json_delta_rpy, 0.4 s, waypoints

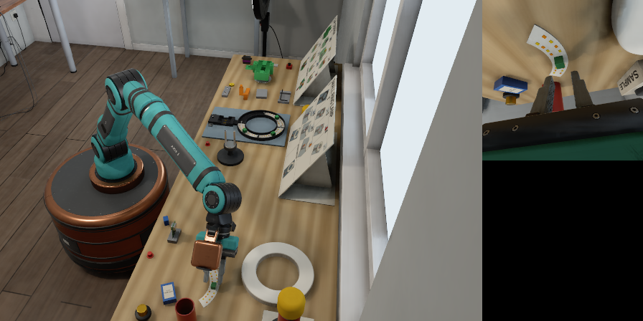R 451 -929 45, -21 -56 -80, 94 -34 0, 28. Camera 426 -1578 1029, 12 75 -65, 99 -16 0

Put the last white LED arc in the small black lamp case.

{"arm": {"position": {"x": -0.6, "y": -0.1, "z": -19.1}, "rotation": {"roll": -0.1, "pitch": 0.1, "yaw": 0.0}}}
